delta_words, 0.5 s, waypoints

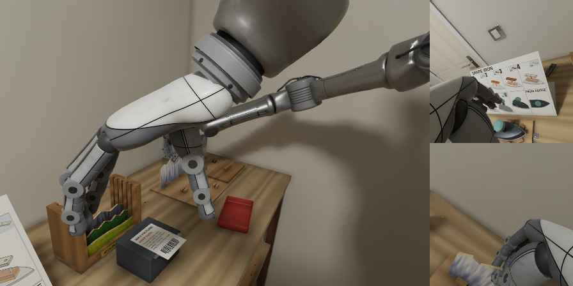R -128 421 924, -2 100 -5, -90 0 44, 0, tips 18 45 133, 25 61 133, 6 61 132, -11 66 131. L -55 164 233, 0 100 0, 98 0 18, 104, tips 9 10 133, 25 -112 135, 6 -113 135, -11 -113 131. Base. Camera 534, 3 35 94, 100 -9 0

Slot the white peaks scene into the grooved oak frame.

R left 1 up 67 near 3 tipaway 0 open 1t502511495i499495498m499495497r500501500 L right 0 tipaway 0 B500500500
